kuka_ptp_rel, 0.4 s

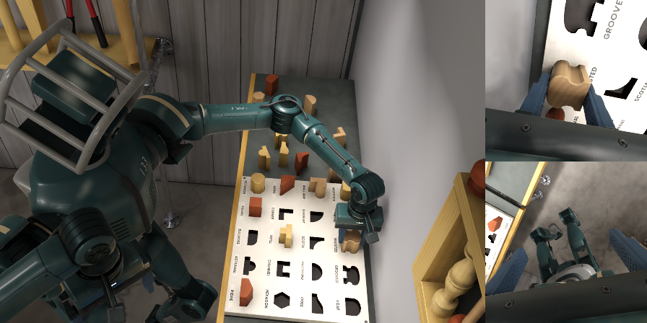R joints 149 54 -103 115 -43 107 -95, 290 -218 367, 0 0 -100, -35 -94 0, 110. L joints 81 48 -83 76 84 -90 -37, 546 321 59, 0 0 -100, -91 -42 0, 43. Torso joints 348. Base. Camera 649 -426 1124, -34 58 -74, 86 51 1

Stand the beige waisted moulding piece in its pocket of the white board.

L: PTP_REL {A1 -0.19, A2 -0.01, A3 -0.01, A4 -0.06, A5 -0.06, A6 0.20, A7 -0.03}
L: GRIP(54.4)
